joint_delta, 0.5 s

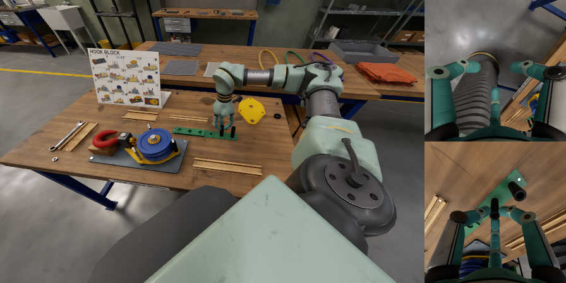R joints 90 66 -95 107 -123 103 39, 448 -380 891, 0 0 -100, -86 51 0, 16, tips 0 -18 147, 14 8 147, -13 7 147. L joints 129 69 -114 106 -115 121 0, 414 409 1055, 0 0 -100, 100 9 0, 57, tips 0 36 138, 32 -18 138, -32 -18 138. Torso joints 331. Base. Head -37 50. Camera 86 -46 1361, 51 -39 -77, -60 -80 0

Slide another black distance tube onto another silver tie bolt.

R500500500500500500501484t500510495i490494493m512493493 L500500500500500500500499t500500500i500500500m499500500 B500500500 E500500
